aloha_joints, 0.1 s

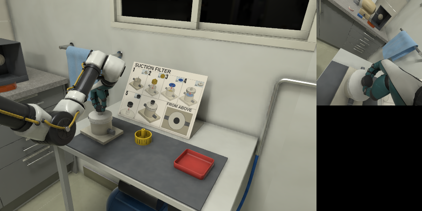R joints 39 14 82 43 -98 -48, 573 -241 144, 0 -1 -100, 56 83 -1, 28, tips 14 25 124, 24 67 125, 6 67 125, -10 42 56, -22 41 51. Torso joints 456. Base. Camera -234 -650 568, 89 17 -42, 20 -98 4
[0.685, 0.238, 1.423, 0.748, -1.710, -0.839, 0.29, 0.014, 0.025, 0.124, 0.024, 0.067, 0.125, 0.006, 0.067, 0.125, -0.010, 0.042, 0.056, -0.022, 0.041, 0.051, 0.456, 0.000, 0.000, 0.000]

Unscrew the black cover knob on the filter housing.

[0.857, 0.234, 1.129, 0.844, -1.881, -1.272, 0.14, 0.015, 0.041, 0.120, 0.023, 0.057, 0.123, 0.006, 0.058, 0.122, -0.010, 0.041, 0.056, -0.021, 0.041, 0.052, 0.456, 0.000, 0.000, 0.000]
